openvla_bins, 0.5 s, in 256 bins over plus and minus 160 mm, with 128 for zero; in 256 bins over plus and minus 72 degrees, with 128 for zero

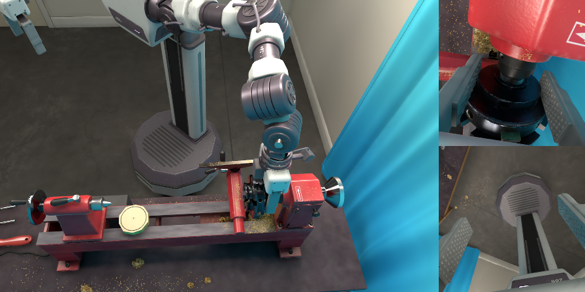R -518 -290 851, -3 56 83, -75 -56 35, 104. L 118 126 772, -2 70 72, 7 71 -70, 67. Camera 987, 3 -56 -83

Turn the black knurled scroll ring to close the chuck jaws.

128 128 128 128 128 128 255 127 128 128 128 128 129 193
